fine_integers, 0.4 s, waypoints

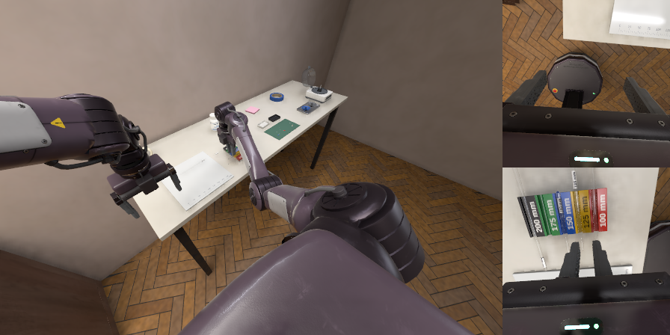R 607 -436 60, 1 -6 -100, -100 0 -1, 17. L 474 -66 197, 0 0 -100, 0 -100 0, 110. Camera 112 -60 588, 48 -50 -72, -72 -70 0
60666,-43625,5978,21894,-21971,726,1745,47439,-6594,19662,-31396,2,30,11000

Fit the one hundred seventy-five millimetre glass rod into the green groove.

59007,-43682,5781,22150,-22229,34,1745,47468,-6610,19639,-31394,4,31,11000
